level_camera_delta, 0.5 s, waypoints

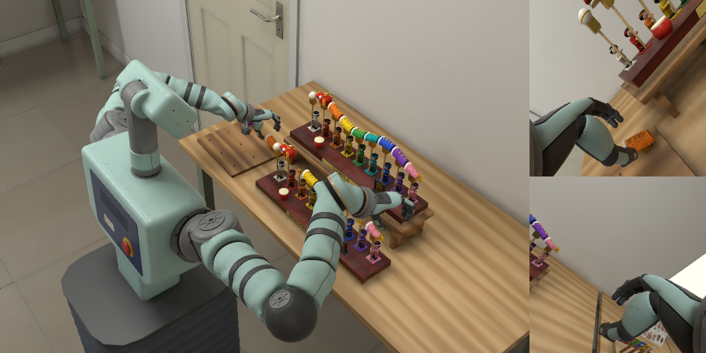R 265 1018 985, 33 94 10, 90 -34 28, 39, tips 12 14 104, 20 65 105, 6 65 105. L -8 1291 1652, 20 97 13, -81 24 -54, 44, tips 13 -11 104, 20 -67 105, 6 -68 105. Base. Camera 1381, -1 67 74, 100 2 0

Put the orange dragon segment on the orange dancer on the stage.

R500500499500500500501t500500500i500499500m500500500 L500506500500500500499t500499500i500501500 B500500500
